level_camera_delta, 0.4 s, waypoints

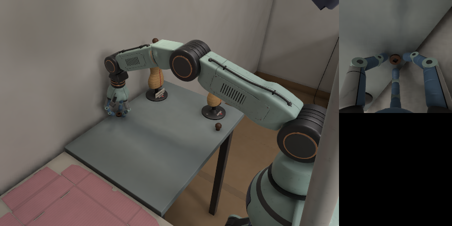R -219 735 952, -9 99 6, -80 -11 58, 38, tips 0 -27 147, 23 13 147, -23 14 146. Base. Camera 1576, 1 61 79, 100 -1 0

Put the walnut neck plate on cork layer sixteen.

R500501500500499499494t500505500i495498500m504497500 B500500500
